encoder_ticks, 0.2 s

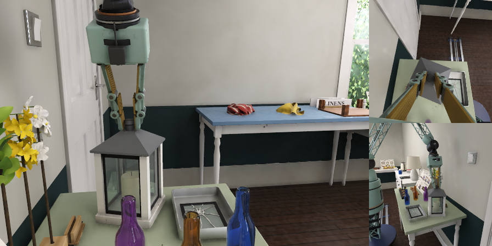R joints 33 33 113 -40 30 -83, 598 -499 258, -4 -36 -93, -99 11 0, 28. Torso joints 150. Camera 565 215 399, -15 -97 -21, -99 15 0
2423,2425,3331,1596,2395,1106,28,150

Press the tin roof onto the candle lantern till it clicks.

2423,2426,3333,1593,2391,1109,0,150
